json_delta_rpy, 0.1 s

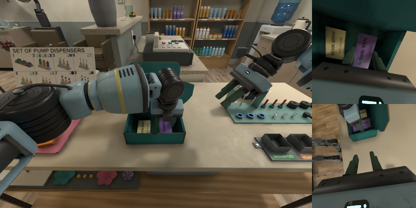R 577 -232 970, -1 58 -82, 100 2 0, 34. L 577 -37 847, 18 0 -98, 3 -100 1, 49. Base. Camera 230 0 1224, 78 0 -62, 0 -100 0

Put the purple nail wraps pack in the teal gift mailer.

{"left": {"position": {"x": 0.0, "y": 0.2, "z": -7.2}, "rotation": {"roll": 0.0, "pitch": -0.2, "yaw": 0.0}, "grip": 0.41}}
